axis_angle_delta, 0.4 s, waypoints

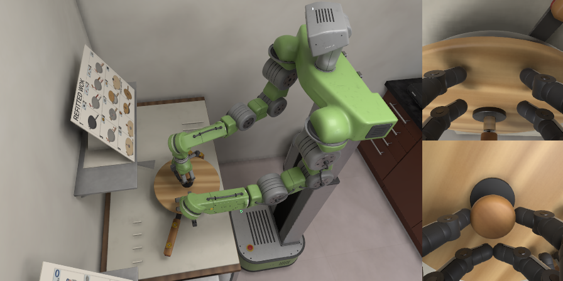R 522 4 173, 0 0 -100, -47 88 0, 36, tips 18 -25 146, 18 27 146, -18 7 141, -18 -7 141. L 505 110 135, 1 -52 -86, 100 3 0, 49, tips 19 33 147, 18 -32 146, -18 -33 147, -18 33 147. Base. Camera 539 723 1327, -12 -62 -78, -99 16 2

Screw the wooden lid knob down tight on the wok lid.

right position: 0.1 -1.5 -0.1; rotation: 0.00 0.00 -1.00 51.9; gripper: 2.1; thumb: 0.0 1.4 -0.4; index: 0.0 -2.2 -0.7; middle: 0.0 -0.1 0.0; ring: 0.0 0.1 0.0
left position: -0.1 -0.1 -0.7; rotation: -0.90 -0.44 0.00 0.3; gripper: 5.3; thumb: 0.0 0.0 0.0; index: 0.0 -0.4 0.2; middle: 0.0 0.0 0.0; ring: 0.0 0.0 0.0
base: 0.0 0.0 0.0
